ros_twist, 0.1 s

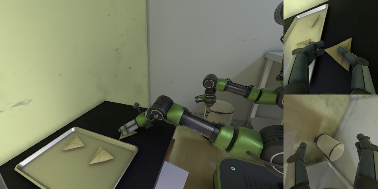R 366 -343 540, 26 -59 -76, 50 -59 63, 126, tips 0 -75 146, 12 74 147, -12 74 147. L 689 172 608, 78 30 -55, 6 -91 -41, 33, tips 0 25 145, 12 -25 147, -12 -25 147. Camera 386 593 1003, 41 -83 -39, -91 -42 -4

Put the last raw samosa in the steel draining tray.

right_twist: {linear: {x: 0.000, y: 0.000, z: 0.000}, angular: {x: 0.00, y: 0.00, z: 0.00}}
right_gripper: {position: 0.126}
right_thumb: {thumb_x: 0.000, thumb_y: 0.000, thumb_z: 0.000}
right_index: {index_x: 0.000, index_y: 0.000, index_z: 0.000}
right_middle: {middle_x: 0.000, middle_y: 0.000, middle_z: 0.000}
left_twist: {linear: {x: -0.236, y: 0.003, z: -0.001}, angular: {x: -0.01, y: 0.04, z: -0.55}}
left_gripper: {position: 0.036}
left_thumb: {thumb_x: 0.000, thumb_y: 0.013, thumb_z: 0.003}
left_index: {index_x: 0.000, index_y: 0.000, index_z: 0.000}
left_middle: {middle_x: 0.000, middle_y: 0.000, middle_z: 0.000}
